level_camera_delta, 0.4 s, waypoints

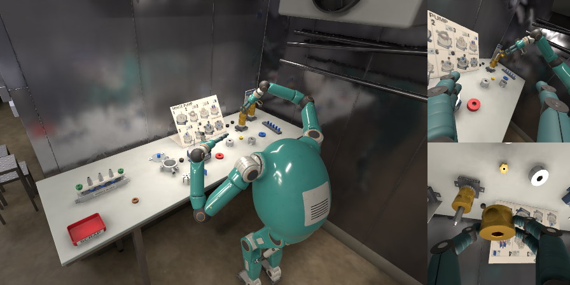R 252 721 1619, -45 85 28, -53 0 -85, 50, tips 0 -37 145, 12 31 147, -12 30 147. L 37 722 1211, 39 7 92, 85 -41 -33, 126, tips 0 75 145, 12 -74 147, -12 -74 147. Base. Camera 960, 2 53 85, 100 -4 0

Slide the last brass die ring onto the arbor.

R518493623501507500485t500528492i500477493m500478494 L500500500 B500500500
